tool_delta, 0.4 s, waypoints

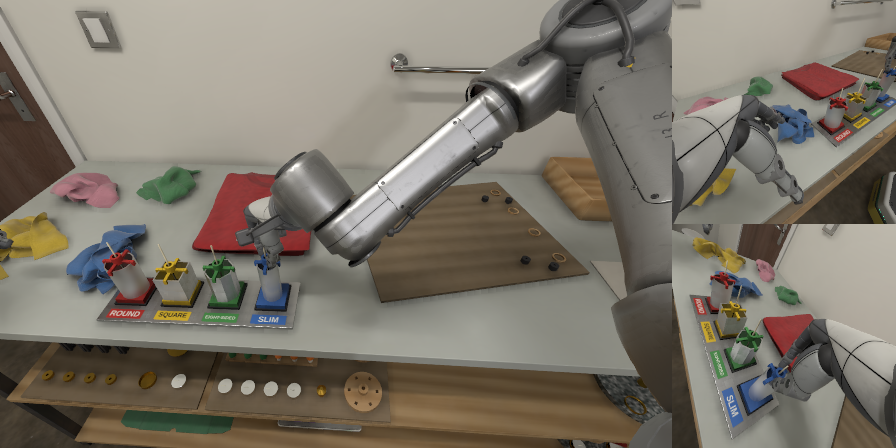R -124 404 394, -9 100 1, -58 -6 81, 8, tips 16 33 134, 17 65 136, 7 48 70, -11 45 62. L -622 389 354, 48 87 -15, -30 0 -96, 104, tips 9 10 133, 25 -112 135, 7 -113 135, -11 -113 131. Base. Head -15 40. Camera 536, 0 64 77, 100 0 0

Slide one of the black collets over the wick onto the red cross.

R500500500500500500511t499494500i499509500m500499508r500499506 L500500500 B500500500
